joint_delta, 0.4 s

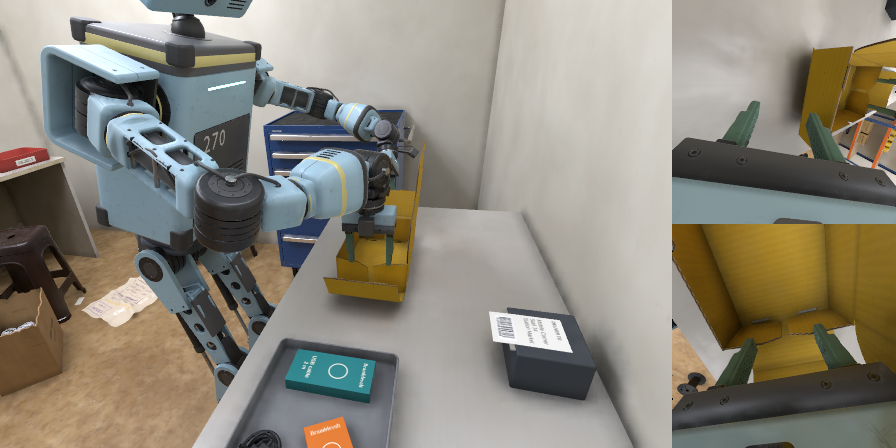R joints 81 27 -80 93 68 -89 -26, 476 -111 88, 1 1 -100, 100 0 1, 73. L joints 66 63 -70 94 108 -54 10, 473 279 91, 13 -63 -77, -13 -78 61, 60. Torso joints 488. Base. Camera 595 -809 518, -24 87 -44, 97 25 -5

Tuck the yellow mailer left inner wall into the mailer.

R495499496496496505499501 L477496503494507528476500 B500500500
